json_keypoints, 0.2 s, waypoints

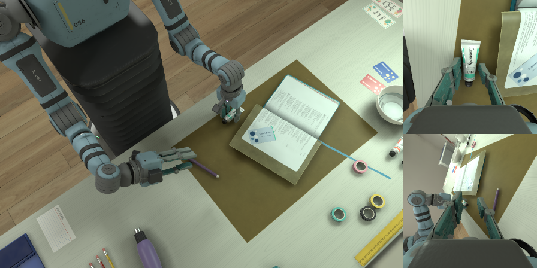R 520 -11 155, 22 89 -40, 38 -46 -80, 32. L 436 237 22, 9 1 -100, 97 23 9, 38. Camera 826 -178 1084, -34 25 -91, 61 79 -1
{"right": {"points": [493.1, -117.7, 203.6, 509.9, 0.7, 175.9, 529.5, -23.3, 134.1]}, "left": {"points": [425.9, 235.9, 141.4, 464.3, 243.7, 24.4, 408.3, 230.2, 19.4]}}

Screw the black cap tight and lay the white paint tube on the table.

{"right": {"points": [492.9, -117.8, 203.6, 509.7, 0.6, 176.0, 529.4, -23.4, 134.1]}, "left": {"points": [425.9, 236.2, 141.5, 464.4, 243.9, 24.5, 408.4, 230.4, 19.5]}}
